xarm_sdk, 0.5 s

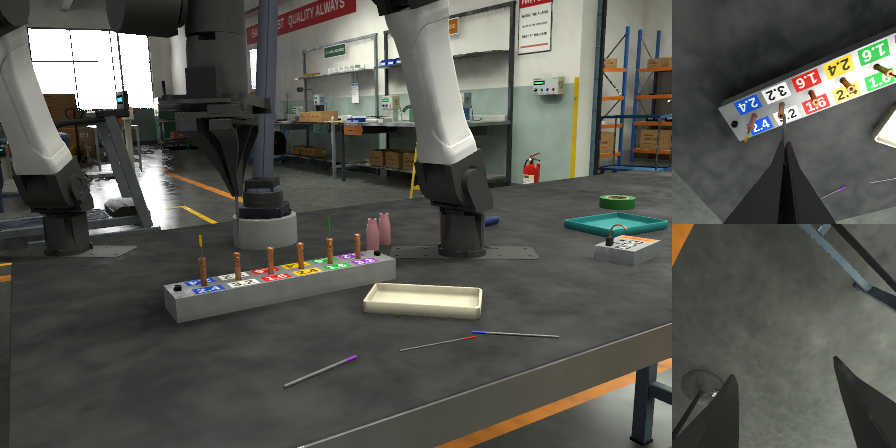R 393 -297 123, 3 -4 -100, 3 100 -4, 75. L 275 49 129, 6 0 -100, -2 100 0, 2. Camera 868 246 208, -97 -15 -20, -14 99 -3
right.set_servo_cartesian([392.7, -296.7, 122.8, -177.7, 1.8, 178.3])
right.set_gripper_position(850)
left.set_servo_cartesian([275.4, 49.1, 128.6, -179.8, 3.4, -178.6])
left.set_gripper_position(24)

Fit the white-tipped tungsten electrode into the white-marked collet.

right.set_servo_cartesian([392.7, -296.7, 122.8, -177.7, 1.7, 178.3])
left.set_servo_cartesian([280.3, 44.9, 128.6, -180.0, 4.9, -169.0])
left.set_gripper_position(0)
